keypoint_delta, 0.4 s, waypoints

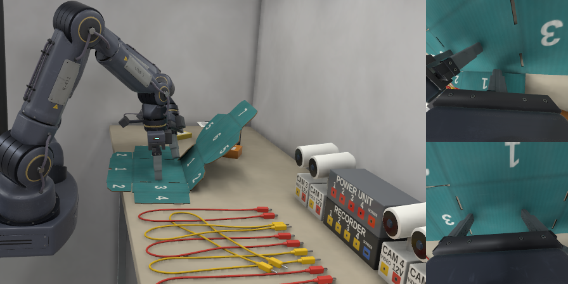R -131 451 1389, 9 100 1, -14 0 99, 109. L -87 432 1491, 25 86 -44, 28 37 89, 0. Base. Camera 466, 2 25 97, 100 -7 0

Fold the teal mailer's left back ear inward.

R500514500501500495499500504 L489495516503500505496499498 B500500500
